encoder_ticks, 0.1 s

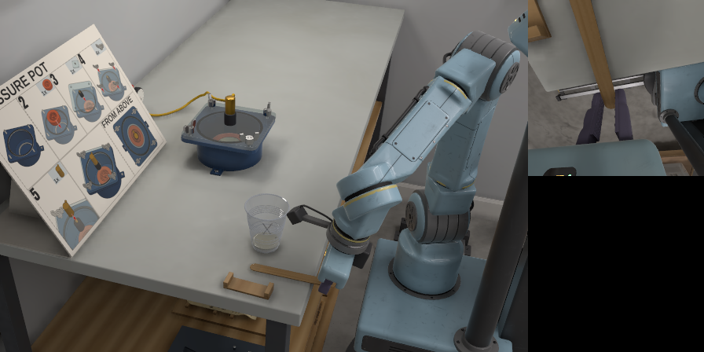R joints 67 -10 132 111 -24 65 -129, 235 372 6, 24 0 -97, 0 -100 0, 17. Torso joints 256. Camera 132 1173 732, 22 -81 -55, -96 -29 3
2809,1929,3547,3315,1778,2790,584,17,256

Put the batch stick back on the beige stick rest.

2834,1927,3576,3276,1757,2841,597,0,256
